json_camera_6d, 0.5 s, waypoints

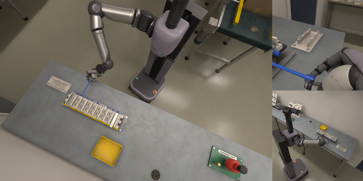R -327 -68 869, -33 78 54, -90 -43 7, 2, tips 13 29 104, 14 49 105, 6 38 52, -9 36 47. Base. Camera 912, 5 -28 -96
{"arm": {"position": [-0.327, -0.068, 0.869], "rotation": [-0.288, 0.457, -0.841, -0.899, -0.432, 0.074], "gripper": 0.002, "thumb": [0.013, 0.029, 0.104], "index": [0.014, 0.049, 0.105], "middle": [0.006, 0.038, 0.052], "ring": [-0.009, 0.036, 0.047]}, "base": [0.000, 0.000, 0.000]}

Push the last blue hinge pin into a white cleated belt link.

{"arm": {"position": [-0.211, -0.011, 0.867], "rotation": [-0.280, 0.469, -0.837, -0.908, -0.413, 0.072], "gripper": 0.000, "thumb": [0.014, 0.039, 0.101], "index": [0.015, 0.038, 0.101], "middle": [0.006, 0.038, 0.052], "ring": [-0.009, 0.037, 0.047]}, "base": [0.000, -0.001, 0.000]}
